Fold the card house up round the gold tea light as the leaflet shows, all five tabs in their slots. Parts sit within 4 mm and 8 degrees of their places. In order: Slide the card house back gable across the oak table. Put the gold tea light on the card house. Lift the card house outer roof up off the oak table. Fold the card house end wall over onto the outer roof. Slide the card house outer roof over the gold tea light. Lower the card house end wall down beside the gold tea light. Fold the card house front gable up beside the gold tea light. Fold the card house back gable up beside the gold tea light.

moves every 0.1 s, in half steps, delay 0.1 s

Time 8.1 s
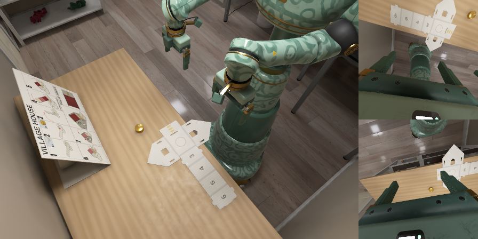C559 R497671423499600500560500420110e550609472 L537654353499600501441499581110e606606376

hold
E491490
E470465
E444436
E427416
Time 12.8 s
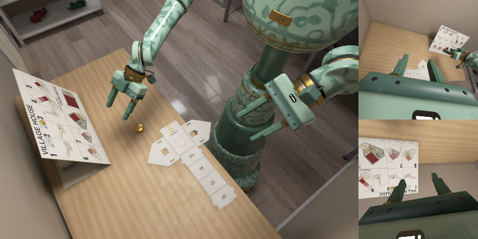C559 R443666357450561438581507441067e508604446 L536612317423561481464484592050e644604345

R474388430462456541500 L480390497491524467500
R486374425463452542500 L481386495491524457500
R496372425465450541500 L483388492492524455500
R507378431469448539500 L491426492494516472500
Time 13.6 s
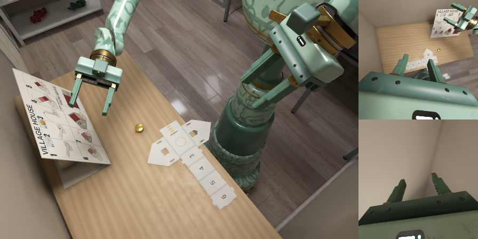C559 R449617329502508400588547506067e478581442 L532585316443582489481500598050e619586318

R610428488516416544500
R620440501525414546500
R621448512531414551500
R600460529535424559500
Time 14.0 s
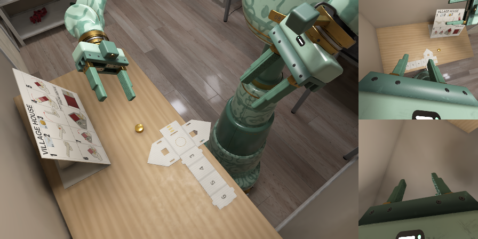C559 R473603329553533422546565560067e466558436 L531585316443582489481500598050e619586318

R573472540537434566500
R541486551536448573500
R515494561534460579500e493388487
R495500570534468586500e503382490
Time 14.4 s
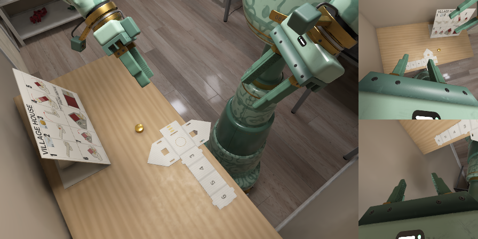C559 R484600340547578458485554583067e463533431 L531585315443582489481500598050e619586318

R485500576533470593500e517374475
R480498579534470599500e525394469
R479494571530474591500e525436466
R483492540518484558500e516468477
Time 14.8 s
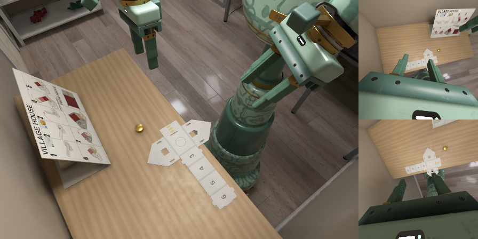C559 R480600356489598484444508583067e466513426 L532585316443582489481500598050e619586318

Re507490488
R495498503502500504500
hold
hold
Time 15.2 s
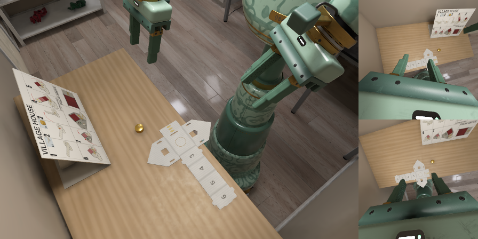C559 R478599357481597486442501582067e467511425 L531585316443582489481500598050e619586318

hold
hold
R503500500 L503498500
R503500500 L502498501
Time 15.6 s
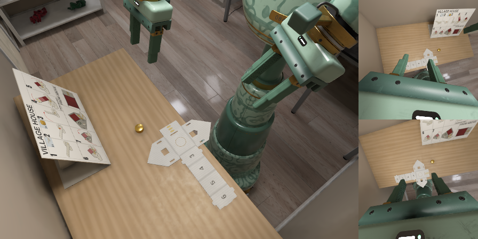C559 R479599357481597486442500582067e467511425 L532585316443582489481500598050e619586318

L502498501
R502498501
hold
hold
R502500501
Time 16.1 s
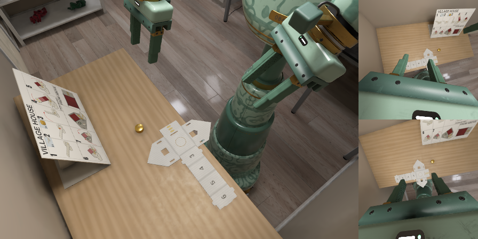C559 R479599357481597486442500582067e467511425 L532585316443582489481500598050e619586317

R502506501e497512500 L500506500e506494489
R500512500e496524502 L500514500e511494480
R500518500e495530503 L502518501e512500479
R500524500e495536503 L502524501e509506482
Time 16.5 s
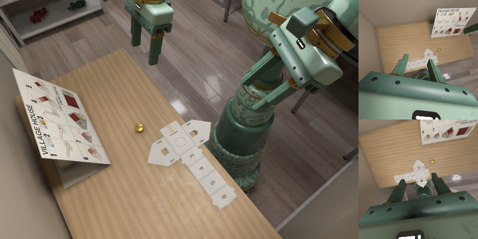C559 R479602357481597486442500581067e467516425 L532587316443582489481500598050e621585314

R502530501e496542502 L502530501e508514483
R502536501e496548502 L500536500e507522485
R500540500e496550502 L500540500e508526486
R499548502e496554502 L502548501e509530489
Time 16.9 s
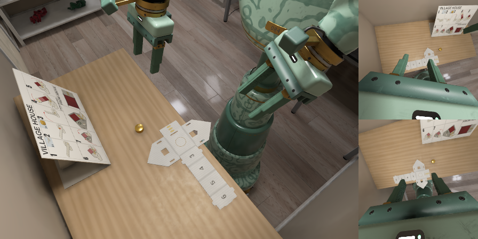C559 R479610357481597486442500581067e466526426 L532596316444582489481500598050e623590311

R500554500e497558500 L502552501e510532490
R500548500e497556500 L500548500e508532491
R502542501e497552503 L500544500e503532493
R502540501e497548503 L502540501e503534493
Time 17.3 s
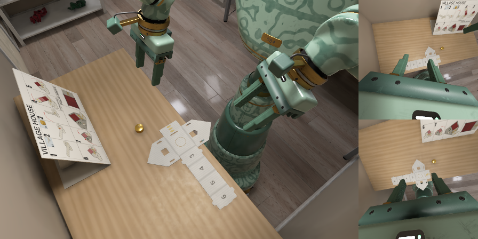C559 R479621357481597486442500582067e465538426 L532607316443582489481500598050e625597309

R502542501e497548500 L502542501e503534493
R500544500e497550500 L502542501e502534494
R500544500e497550500 L500542500e502534494
R500538500e499544502 L500538500e502532494
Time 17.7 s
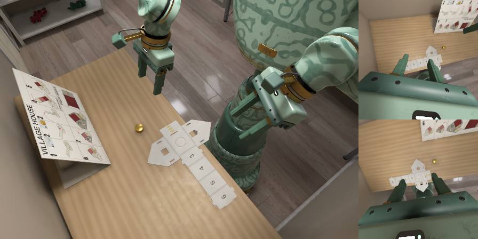C559 R479631357481597486442500581067e465549426 L532616316443582489481500598050e626605308

R502540501e499546502 L502540501e502534494
R502542501e497548500 L502542501e502536494
R500540503e497546500 L500542500e502534494
R499538502e497544500 L500538500e499532494
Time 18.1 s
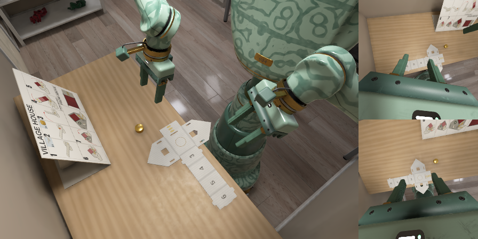C559 R479640357481597486442500582067e464559427 L532625316443582489481500598050e626613306

R500542500e497546500 L502540501e501534496
R500542500e498546499 L502540501e501536496
R502538501e497546500 L500540500e499534494
R502536501e497544500 L500540500e501534493
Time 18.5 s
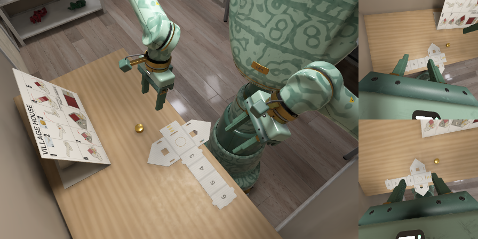C559 R479649357481597486442500581067e463569427 L532634316443582489481500598050e626620305

R502542501e497548500 L502542501e501536493
R500546500e496552499 L502544501e502538494
R500542500e496548499 L500542500e499536494
R500542500e497546497 L500542500e499536494
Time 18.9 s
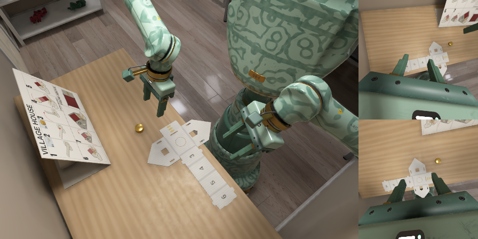C559 R479658357481597486442500581067e463580427 L532644316443582489481500598050e627629304

R500540500e496546499 L502540501e499536494
R502538501e496546499 L502538501e498534493
R500540503e496546499 L500538500e498536493
R499542502e496548499 L500542500e498538493
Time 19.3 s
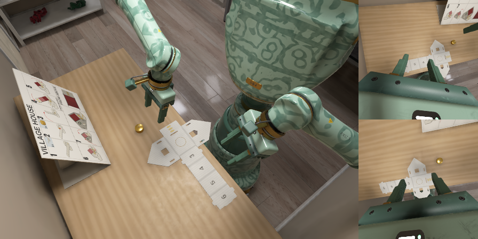C559 R479668357481597486442500581067e462590427 L532653316444582489481500598050e627637302

R500544500e494550498 L500544500e501538493
R502544501e494550498 L502544501e501538493
R502540501e494548498 L502540501e499536492
R500540500e494548498 L500542500e498536490
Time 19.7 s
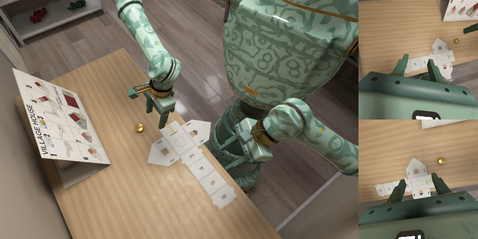C559 R479677357481597486442500582067e461601427 L532663316444582489481500598050e627645301

R500544500e494552498 L500544500e499538492
R500546500e494554498 L502546501e499538492
R500542500e494552498 L500542500e498536490
R502542501e494550498 L500542500e498536490
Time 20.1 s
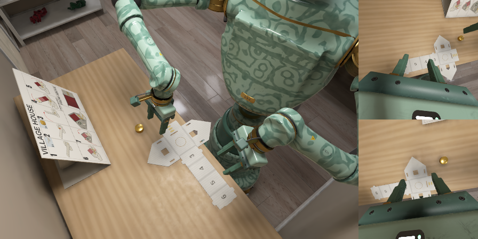C559 R479687357481597486442500581067e459612427 L532673315444582489481500598050e627653299

R502540501e494548498 L502540501e498536490
R500538500e493550499 L502538501e496534489
R500534500e493548499 L500532500e494530488
R499528502e493542499 L500528500e494526488
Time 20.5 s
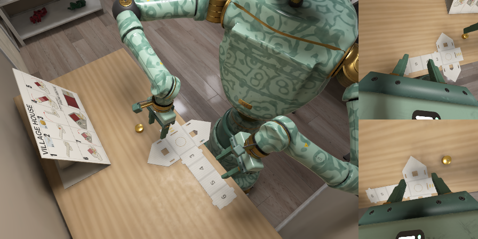C559 R479696357481597486442500581067e457623427 L532681316444582489481500598050e626661296

R499520502e494534501 L502522501e496518489
R502514501e496526499 L502514501e499508492
R502510501e498518499 L502508501e501500496
R502504501e500510500 Le501498498
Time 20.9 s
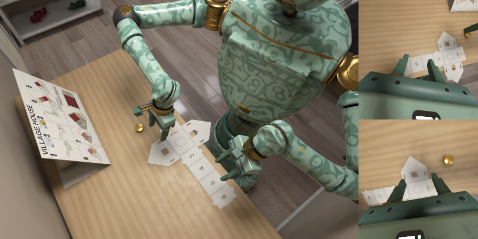C559 R479699357481597486442500581067e456629427 L532684316444582489481500598050e626663294

Re500506500
L500500500
hold
hold
R500502500 L502502501
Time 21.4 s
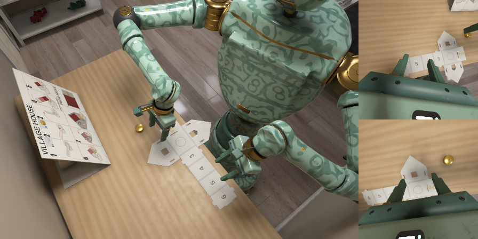C559 R479699357481597486442500581067e456629427 L532685315444582489481500598050e626663294

R500512500e498524499 L502512501e501500493
R500528500e493552499 L500528500e498508486
R500544500e491568498 L498544499501500498500e497524485
R500498497e500498500 L500498497500500500500
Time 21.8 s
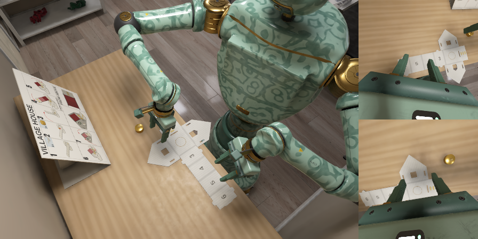C559 R479701357480597485442501581067e456635428 L532687316444582489481500598050e626663293

R503508500 L503504500
hold
hold
hold
R500500503 L482500532
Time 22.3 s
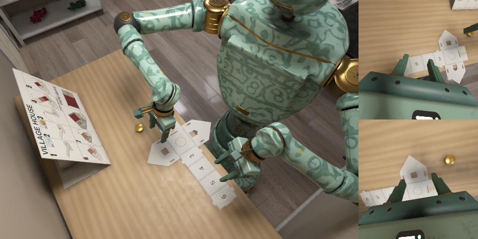C559 R479702357481597486442500581067e456634427 L532688316444582489481500598050e626664293

R499500507 L461500564
R498500509 L450498581
R500498510500502500500 L450496585
R500498510 L453498580500498500500
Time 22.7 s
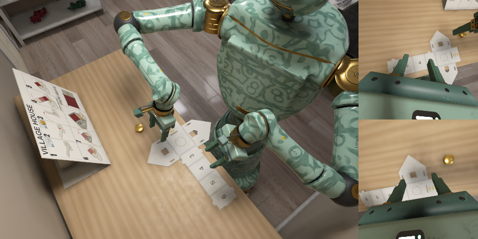C559 R479702359481597486442500582067e455634429 L522688331444582489481500598050e608664295

R499498507 L458498571
R501500506 L475498544
hold
R503500500502500501500
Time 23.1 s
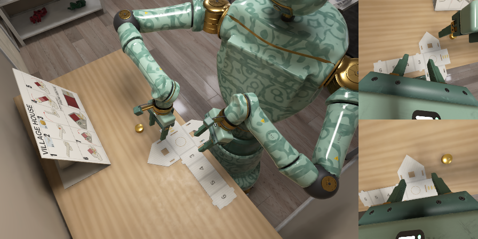C559 R478702360481597486443500582067e455634430 L516687341444582488480500598050e596663299

hold
hold
hold
hold
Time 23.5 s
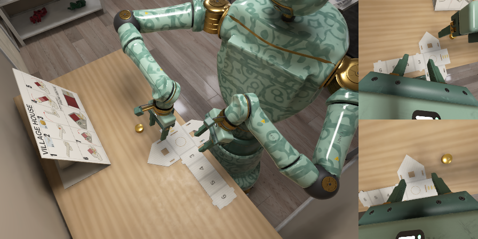C559 R479702360480597487443500582067e455634429 L516687341444582489480500598050e597664299

R500498500 L500500500
R499500502 L499500502
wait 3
L500500500
R500510500e499520502 L500510500e501502496
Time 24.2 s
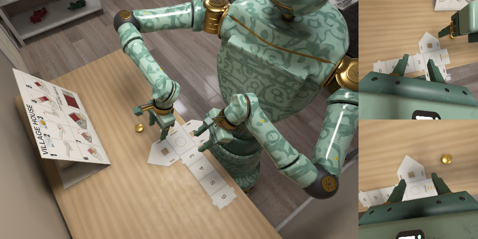C559 R478702360480597487443500582067e455634429 L516687341444582489480500598050e596664299

R500526500e496546502 L500526500e498504486
R500542500e493562499 L500540500e495512481
R498550499e493568499 L498550499e494520482
R500546500e493564499 L500546500e494524485
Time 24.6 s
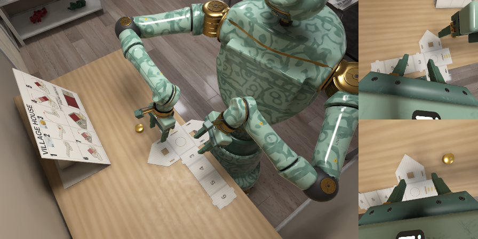C559 R478709360480597487443500582067e454647429 L516695341444582489480500598050e596667296

R500538503500500500500e493554499 L502536501e491522485
R499536502e491552498 L502536501e491522485
R500538500e493554497 L500538500e490522484
R500534500e493554497 L500534500e487516484
